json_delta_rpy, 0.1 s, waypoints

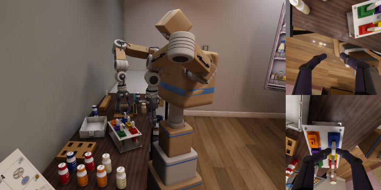R 347 -63 154, -1 22 -98, -99 -11 -1, 10, tips 0 -13 145, 0 13 146. L 279 236 220, 0 0 -100, -9 -100 0, 34, tips 0 26 146, 0 -25 146. Base. Camera 596 1013 683, -31 -89 -35, -94 33 -1

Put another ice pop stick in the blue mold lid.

{"right": {"position": {"x": -0.1, "y": -6.1, "z": 25.4}, "rotation": {"roll": 0.1, "pitch": -0.6, "yaw": -0.6}, "grip": 0.20, "thumb": {"thumb_x": 0.0, "thumb_y": -8.1, "thumb_z": 0.0}, "index": {"index_x": 0.0, "index_y": 7.0, "index_z": 0.0}}, "left": {"position": {"x": -0.1, "y": 0.3, "z": 0.0}, "rotation": {"roll": 0.2, "pitch": 0.5, "yaw": -0.4}, "thumb": {"thumb_x": 0.0, "thumb_y": -0.3, "thumb_z": -0.2}, "index": {"index_x": 0.0, "index_y": 0.7, "index_z": -0.6}}, "base": {"forward": 0.0, "left": -0.2, "turn_left": 0.0}}
